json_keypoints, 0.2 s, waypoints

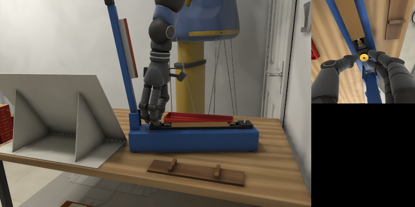R 256 -1002 110, -12 -2 -99, 16 -99 1, 24, tips 0 -24 177, 15 23 178, -15 23 178. Base. Camera 694 -1597 356, -57 78 -27, 81 58 -4
{"arm": {"points": [270.0, -999.3, 228.8, 252.1, -980.3, 109.5, 259.2, -1024.1, 109.8], "thumb": [0.0, -24.1, 176.5], "index": [15.2, 22.7, 177.9], "middle": [-15.2, 22.9, 178.0]}, "base": [0.0, 0.0, 0.000]}

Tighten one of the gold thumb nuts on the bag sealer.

{"arm": {"points": [269.8, -998.2, 228.4, 249.8, -980.7, 109.2, 261.7, -1024.2, 109.4], "thumb": [0.0, -24.3, 177.0], "middle": [-15.2, 23.5, 177.8]}}
